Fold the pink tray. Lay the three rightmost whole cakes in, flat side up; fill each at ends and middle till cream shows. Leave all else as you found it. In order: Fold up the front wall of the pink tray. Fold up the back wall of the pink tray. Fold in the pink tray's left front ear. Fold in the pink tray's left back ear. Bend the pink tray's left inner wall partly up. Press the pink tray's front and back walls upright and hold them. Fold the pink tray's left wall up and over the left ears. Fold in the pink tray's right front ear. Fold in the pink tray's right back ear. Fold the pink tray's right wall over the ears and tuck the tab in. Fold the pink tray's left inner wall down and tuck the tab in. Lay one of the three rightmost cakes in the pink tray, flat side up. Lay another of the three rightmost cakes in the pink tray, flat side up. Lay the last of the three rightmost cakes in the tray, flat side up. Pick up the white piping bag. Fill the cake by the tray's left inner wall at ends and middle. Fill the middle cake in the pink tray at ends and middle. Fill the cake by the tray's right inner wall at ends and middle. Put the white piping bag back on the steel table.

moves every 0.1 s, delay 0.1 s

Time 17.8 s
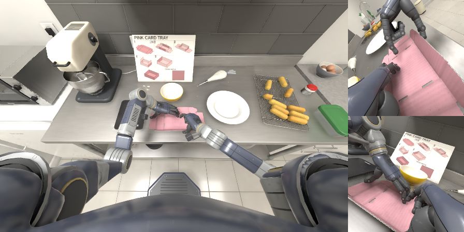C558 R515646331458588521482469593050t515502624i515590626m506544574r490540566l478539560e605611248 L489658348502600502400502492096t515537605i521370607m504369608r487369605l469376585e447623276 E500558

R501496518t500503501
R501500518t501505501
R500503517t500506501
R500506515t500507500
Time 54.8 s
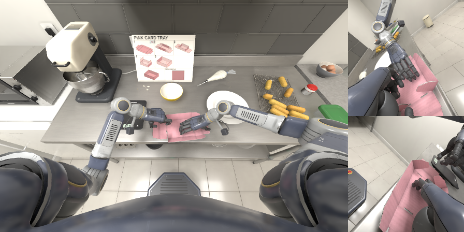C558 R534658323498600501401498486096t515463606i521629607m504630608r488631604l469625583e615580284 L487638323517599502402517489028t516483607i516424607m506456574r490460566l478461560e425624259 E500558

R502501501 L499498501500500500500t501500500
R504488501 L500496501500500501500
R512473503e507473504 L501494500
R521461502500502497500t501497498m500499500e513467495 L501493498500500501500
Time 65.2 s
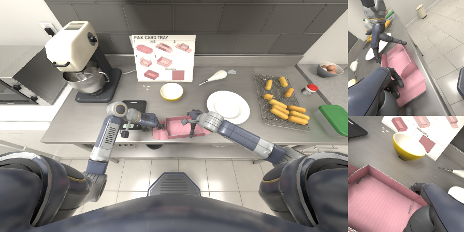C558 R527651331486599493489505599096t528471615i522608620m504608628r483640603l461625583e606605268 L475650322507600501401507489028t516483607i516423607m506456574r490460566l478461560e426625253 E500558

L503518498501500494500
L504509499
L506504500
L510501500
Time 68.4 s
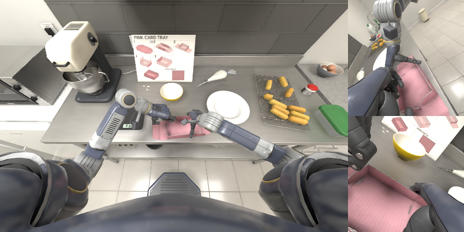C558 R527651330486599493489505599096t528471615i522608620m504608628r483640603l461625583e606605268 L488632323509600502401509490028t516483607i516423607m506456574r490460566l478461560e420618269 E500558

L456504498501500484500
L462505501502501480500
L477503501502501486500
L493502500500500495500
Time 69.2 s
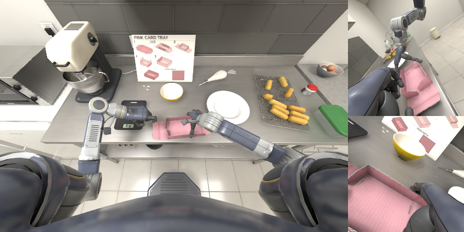C558 R527651331486599493489505599096t528471615i522608620m504608628r483640603l461625583e606605268 L471633323534594503407534490028t516483607i516423607m506456574r490460566l478461560e422623252 E500558

L526507506499500508500
L545513511499500514500
L556520514499499518500e495488542
L543531509499499514500e501493530
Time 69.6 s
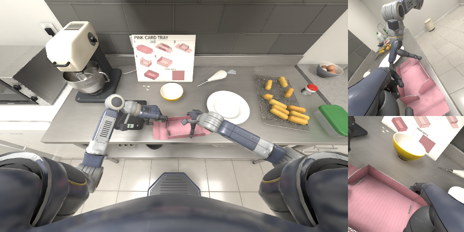C558 R527651331486599493489505599096t528471615i522608620m504608628r483640603l461625583e606605268 L485638326519598502402519490028t516483607i516423607m506456574r490460566l478461560e422622259 E500558

L522538504500500507500
L509533500500500503500
L504522499
L505513500
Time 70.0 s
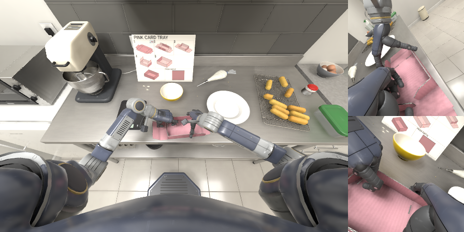C558 R527651330486599493489505599096t528471615i522607620m504608628r483640603l461625583e605605268 L494651328508600500401508490028t516483607i516423607m506456574r490460566l478461560e423620267 E500558

L507507501
L508502500
L508500500
L509500500
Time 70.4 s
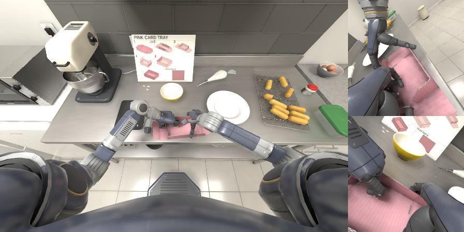C558 R527651331486599493489505599096t528471615i522608620m504608628r483640603l461625583e606605268 L497655329507600501401507490029t516483607i516423607m506456574r490460566l478461560e425621267 E500558

L508499500
L505499500500500501500
L503499500t500498499
L501496499
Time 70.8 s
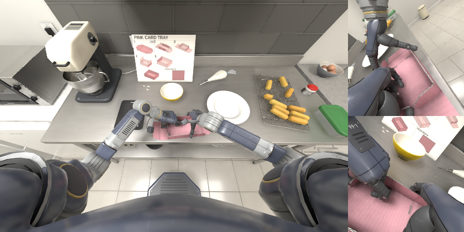C558 R527651331486599493489505599096t528471615i522608620m504608628r483640603l461625583e606605268 L499655329507600501401507489029t517484607i516423607m506456574r490460566l478461560e425621269 E500558

L499490499t499497499
L499477499
L499464499t499498499
L497457499
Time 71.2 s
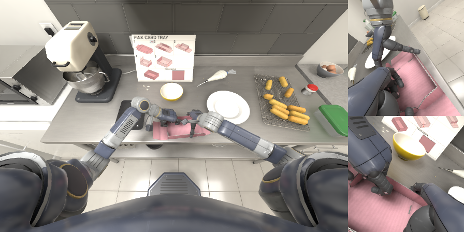C558 R527651331486599493489505599096t528471615i522607620m504608628r483640603l461625583e606605268 L499648329507600501401507489027t516482606i516423607m506456574r490460566l478461560e424620270 E500558

L493458497500500500500t500501500e489487516
L480469491e487493500
L466483486500500499500e488503482
L459494488500500495500e492510468
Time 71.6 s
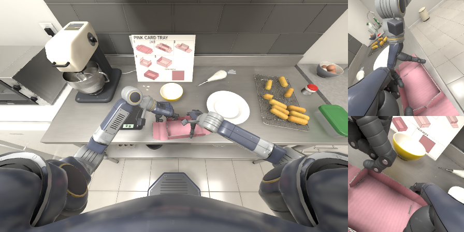C558 R527651330486599493489505599096t528471615i522607620m504608628r483640603l461625583e605605268 L493633326507600501401507489027t516482606i516423607m506456574r490460566l478461560e420616274 E500558

L456500492501500490500e498512461
L456504493501500484500
L462505492501500480500
L478503495501500486500
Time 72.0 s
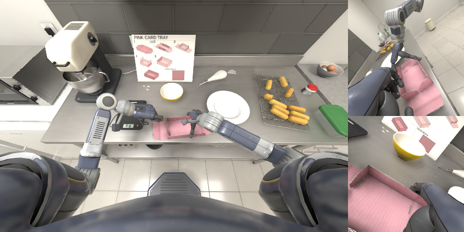C558 R527651331486599493489505599096t528471615i522607620m504608628r483640603l461625583e606605268 L477632323522598503403522489028t516482606i516423607m506456574r490460566l478461560e420621257 E500558

L493502498501500495500
hold
hold
L507513499498500512500
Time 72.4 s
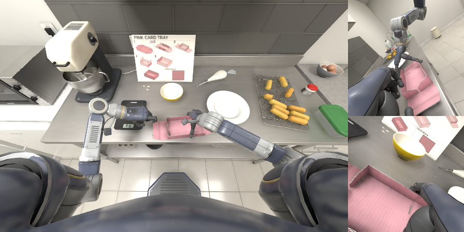C558 R527651331486599493489505599096t528471615i522607620m504608628r483640603l461625583e606605268 L472633322534594504407534490028t516482606i516423607m506456574r490460566l478461560e423624251 E500558

L513528497497500523500
L512536497498500520500
L507537498499500512500e505502498
L503524498500500506500
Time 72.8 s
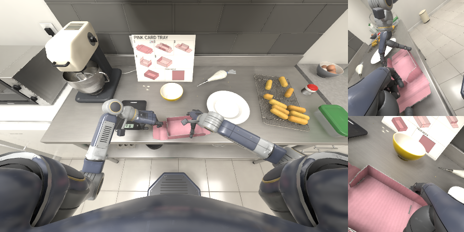C558 R527651331486599493489505599096t528471615i522607620m504608628r483640603l461625583e606605268 L475646321509600501401509489028t516482606i516423607m506456574r490460566l478461560e423623254 E500558

L500508499
hold
hold
L500511499500500495500
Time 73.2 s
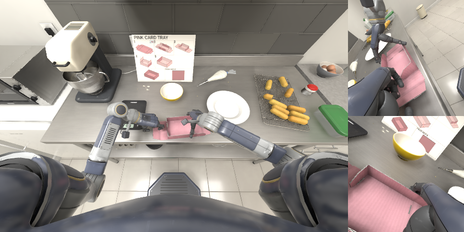C558 R527651331486599493489505599096t528471615i522607620m504608628r483640603l461625583e606605268 L475650321506600501401506489028t516482606i516423607m506456574r490460566l478461560e424624253 E500558

L501522499501500492500
L503518499501500494500
L504509500
L506503501
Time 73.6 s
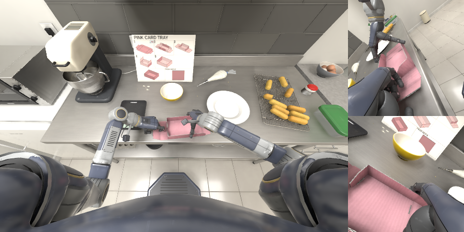C558 R527651331486599493489505599096t528471615i522607620m504608628r483640603l461625583e606605268 L476657321514599502402514489028t516482606i516423607m506456574r490460566l478461560e429626248 E500558

L509500500
L511499500500500499500
L510498500500500498500
L506494501501500496500
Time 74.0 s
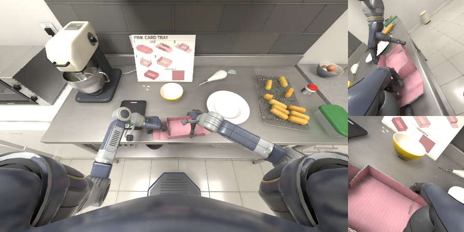C558 R527651331486599493489505599096t528471615i522607620m504608628r483640603l461625583e606605268 L480657322515599501402515489027t516482606i516424607m506456574r490460566l478461560e429626249 E500558

L505490500501500494500
L505488499501500493500
L503488499501500493500
L504487500501500493500
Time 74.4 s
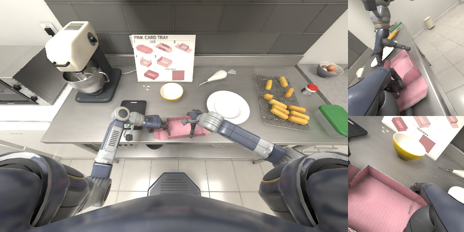C558 R527651331486599493489505599096t528471615i522607620m504608628r483640603l461625583e606605268 L483653322524597503403524489028t516483606i516424607m506456574r490460566l478461560e430626249 E500558

L507485500501500493500
L509484500500500494500
L511484501500500496500
L514485501
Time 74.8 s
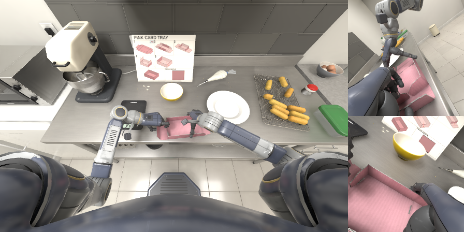C558 R527651331486599493489505599096t528471615i522608620m504608628r483640603l461625583e606605268 L486646322533594503406533490028t516483606i516423607m506456574r490460566l478461560e431626249 E500558

L515487501
L517490501500500501500
L518492502500500503500
L518494502500500505500e489494518
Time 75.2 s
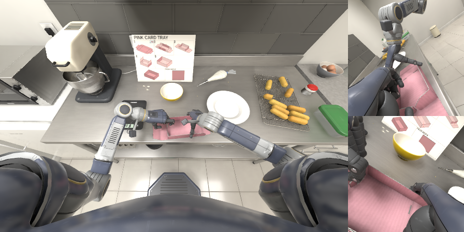C558 R527651331486599493489505599096t528471615i522607620m504608628r483640603l461625583e606605268 L494641323532595503406532490028t516483606i516423607m506456574r490460566l478461560e429625253 E500558

L517496501500499506500
L516498501499499506500
L514500501499500506500
L509501500500500505500
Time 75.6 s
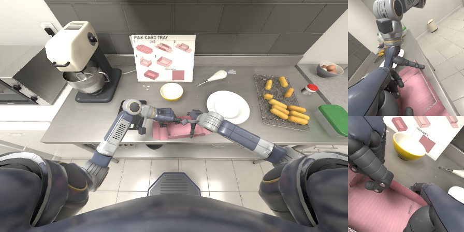C558 R527651331486599493489505599096t528471615i522607620m504608628r483640603l461625583e606605268 L501640324523597502403523489028t516483606i516423607m506456574r490460566l478461560e425623262 E500558

L504499500500500503500
L503496500500500505500
L502492499499500507500
L496486499499500508500
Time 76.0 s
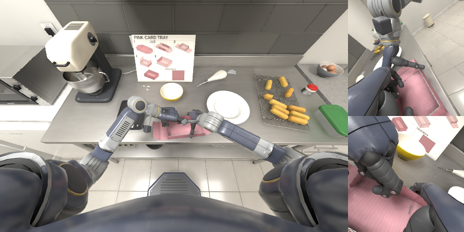C558 R527651331486599493489505599096t528471615i522607620m504608628r483640603l461625583e606605268 L503639324515599502402515489028t516483606i516423607m506456574r490460566l478461560e424621268 E500558

L487483498499500507500
L473484496500500504500
L460488494500500500500
L454494494500500495500e489506469
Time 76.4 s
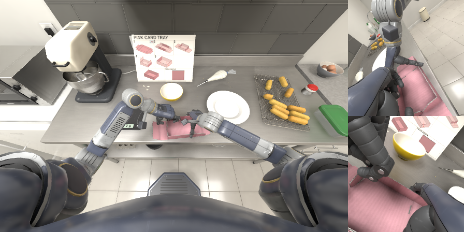C558 R527651330486599493489505599096t528471615i522607620m504608628r483640603l461625583e605605268 L494633323507600501401507489028t516483606i516423607m506456574r490460566l478461560e420617272 E500558

L454500494501500490500e495509462
L456504496501501484500e506512459
L462505499502501480500e512511466
L477503500502500486500
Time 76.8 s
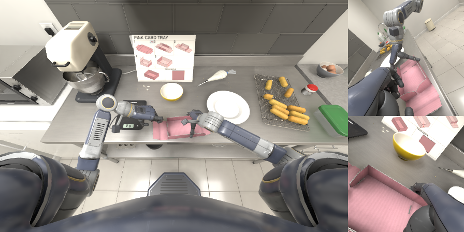C558 R527651331486599493489505599096t528471615i522607620m504608628r483640603l461625583e606605268 L475633322526597503404526489028t516483606i516423607m506456574r490460566l478461560e419621256 E500558

hold
L500501500
L500500500500500500500
hold
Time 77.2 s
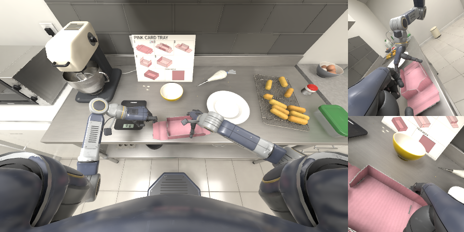C558 R527651331486599493489505599096t528471615i522607620m504608628r483640603l461625583e606605268 L472633322534594504407534490028t516483606i516423607m506456574r490460566l478461560e422623251 E500558

L501502499500500502500
L508516498498500513500
L514531497497500523500
L512541498498500520500
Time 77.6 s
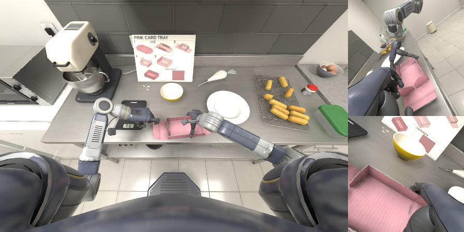C558 R527651331486599493489505599096t528471615i522607620m504608628r483640603l461625583e606605268 L473638322521598502403521489028t516483606i516423607m506456574r490460566l478461560e421623252 E500558

L506544499499500510500e508504495
L503534499500500500500
L503521499502500494500
L504512499502500494500
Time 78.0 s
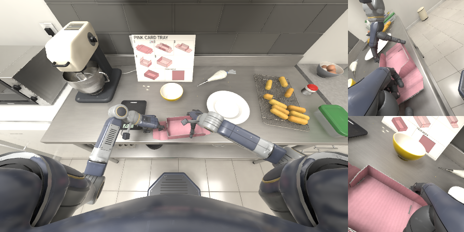C558 R527651331486599493489505599096t528471615i522607620m504608628r483640603l461625583e606605268 L475654321509600500401509489028t516483606i516423607m506456574r490460566l478461560e424624251 E500558

L506506500
L509502501
L511500501
L511499500500500499500
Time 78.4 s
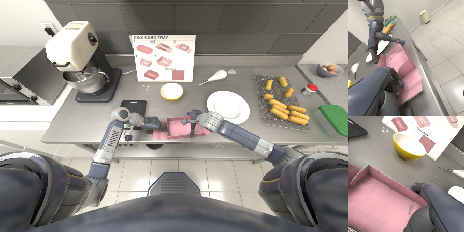C558 R527651331486599493489505599096t528471615i522607620m504608628r483640603l461625583e606605268 L479657322514599502402514489028t516483606i516423607m506456574r490460566l478461560e427625249 E500558

L510498500500500498500
L510497500500500497500
L509495500500500496500i499496501
L507493500501500494500
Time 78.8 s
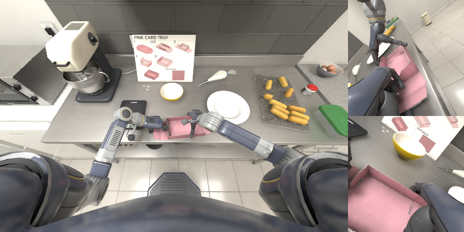C558 R527651331486599493489505599096t527470615i522607620m503608628r483640603l461625583e606605268 L483656322517598502402517489026t516483606i517428606m506456574r490460566l478461560e428625250 E500558

L506490499501500493500i499494502
L505488499501500494500
L504487499501500494500i500501500
L505486500500500494500
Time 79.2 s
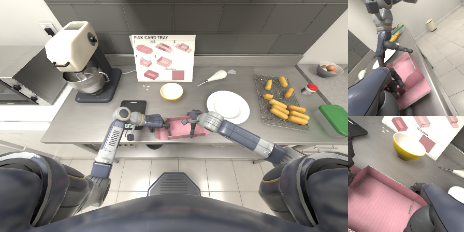C558 R527651331486599493489505599096t527470615i522607620m504608628r483640603l461625583e606605268 L485652322527596503404527489028t516483606i516422608m506456574r490460566l478461560e429626249 E500558

L507486500500500495500
L505491500
hold
hold
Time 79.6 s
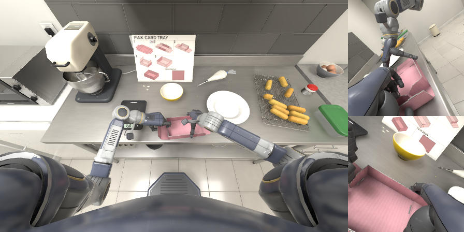C558 R527651331486599493489505599096t527470615i522607620m504608628r483640603l461625583e606605268 L488647323532595503406532489028t516483606i516424608m506456574r490460566l478461560e429626250 E500558

hold
L503497499500500499500
L506495499501500498500
L508493499
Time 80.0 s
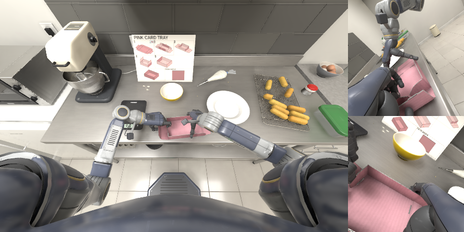C558 R527651331486599493489505599096t527470615i522607620m504608628r483640603l461625583e606605268 L489647323533594504406533489028t516483606i516424608m506456574r490460566l478461560e429626250 E500558

L509493500
L510493501499500501500
L512494501499499502500
L514495501500500504500
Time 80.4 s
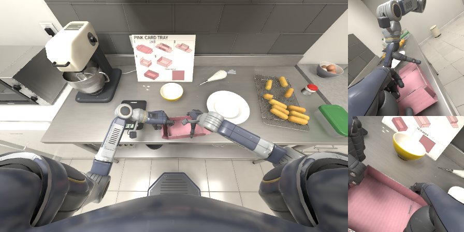C558 R527651331486599493489505599096t527470615i522607620m504608628r483640603l461625583e606605268 L493644323533594503406533489028t516483606i516424608m506456574r490460566l478461560e428625252 E500558

L516496501500500505500e490494517
L516497501500500506500
L516499501499500507500
L515501501499500507500t501499500
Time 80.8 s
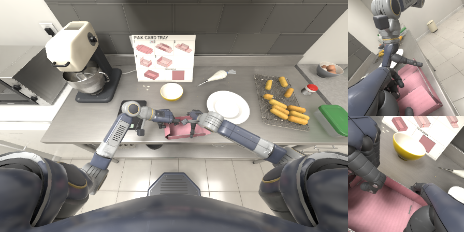C558 R527651331486599493489505599096t527470615i522607620m504608628r483640603l461625583e606605268 L499642324524597503404524489028t516483606i516424608m506456574r490460566l478461560e425623259 E500558

L513502501500500506500
L510502501500499504500
L507501500500499503500
L503497500500500503500
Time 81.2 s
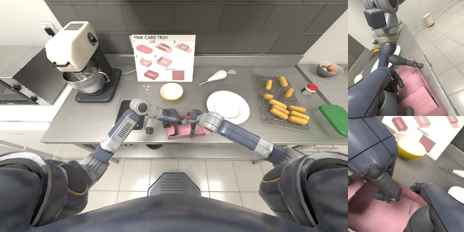C558 R527651331486599493489505599096t527470615i522607620m504608628r483640603l461625583e606605268 L504643324516599502402516488027t517482606i516424608m506456574r490460566l478461560e424621267 E500558

L500492499500500503500t499500500
L497488499500500504500
L494486499499500504500
L490484498499500504500t500501500
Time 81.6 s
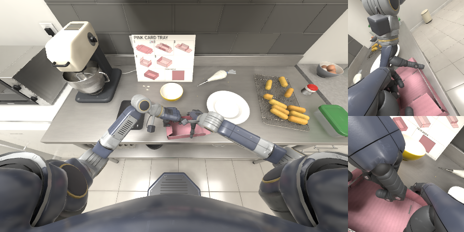C558 R527651331486599493489505599096t527470615i522607620m504608628r483640603l461625583e606605268 L504639324510599502401510488027t516482606i516424608m506456574r490460566l478461560e423619271 E500558

L485483497
L472485496500500501500
L459489495500500500500e485500482
L454494494500500495500e488505470
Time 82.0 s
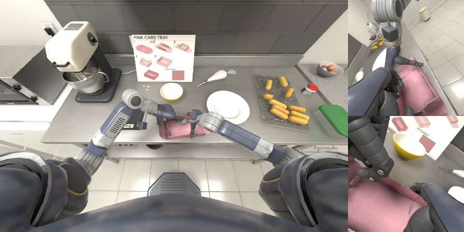C558 R527651330486599493489505599096t527470615i522607620m504608628r483640603l461625583e605605268 L494633323507600501401507488028t516483607i516424608m506456574r490460566l478461560e419617272 E500558

L454500494501501490500
L456504496501501484500
L461505499502500480500
L477503500502500486500
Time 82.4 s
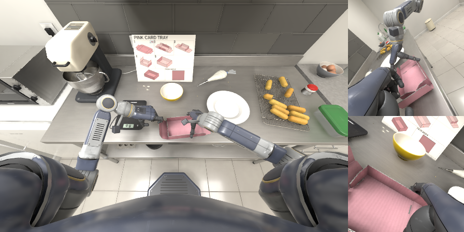C558 R527651331486599493489505599096t527470615i522607620m504608628r483640603l461625583e606605268 L475633322526597503404526489028t516483607i516424608m506456574r490460566l478461560e418621256 E500558

L493501500
hold
hold
hold
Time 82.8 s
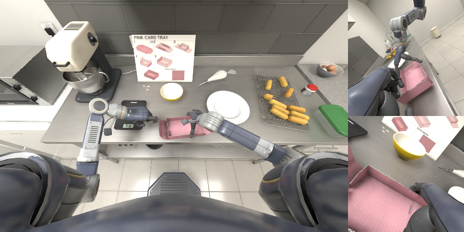C558 R527651331486599493489505599096t527470615i522607620m504608628r483640603l461625583e606605268 L472633322534594504407534489028t516483607i516424608m506456574r490460566l478461560e421623251 E500558

Lt500501504i499497505
Lt503509512i498488514
L500500499t500518516i499477515
Lt496524512i500476509
Lt498519505i501486502
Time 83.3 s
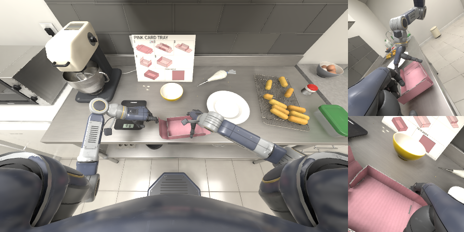C558 R527651331486599493489505599096t527470615i522607620m504608628r483640603l461625583e606605268 L472633322534594504406534489044t518492619i514410622m506456574r490460566l478461560e421623251 E500558

Li501495499
Lt501504499
hold
hold
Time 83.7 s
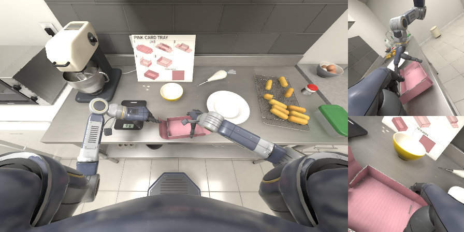C558 R527651331486599493489505599096t527470615i522607620m504608628r483640603l461625583e606605268 L472633322534594504406534489069t516511623i515399625m506456574r490460566l478461560e421623251 E500558

Lt499501500
Lt506488501i506493498m499502493r500502494l501501495
Lt505480503i507505502
Lt504471503i506515504m500502493r500502494l501501496
Lt501472500m500502495
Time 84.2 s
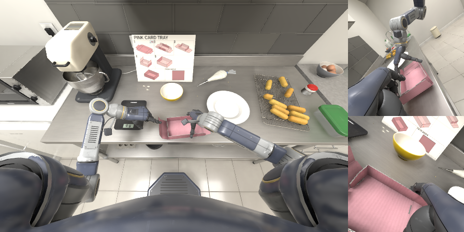C558 R527651331486599493489505599096t527470615i522607620m504608628r483640603l461625583e606605268 L472633322534594504406534489058t520501625i520398625m505458569r490461562l479461556e421623251 E500558

Lt501479499i500514502
hold
Li500506500
Li500504500
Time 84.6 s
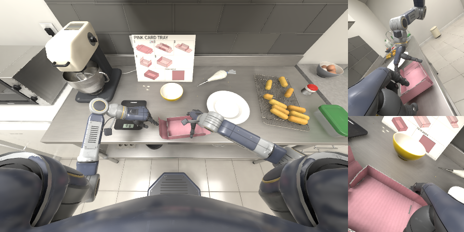C558 R527651331486599493489505599096t527470615i522607620m504608628r483640603l461625583e606605268 L472633322534594504406534489020t521473625i522417629m505460564r491462559l479462554e421623251 E500558

Li500504500
Li500506500
hold
hold
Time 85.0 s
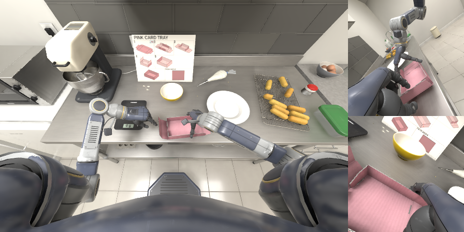C558 R527651331486599493489505599096t527470615i522607620m504608628r483640603l461625583e606605268 L472633322534594504406534489015t521472625i522424629m505460564r491462559l479462554e421623251 E500558

L502505500500500498500
L504513500500500496500
L504526500501500495500
L504534500501500495500
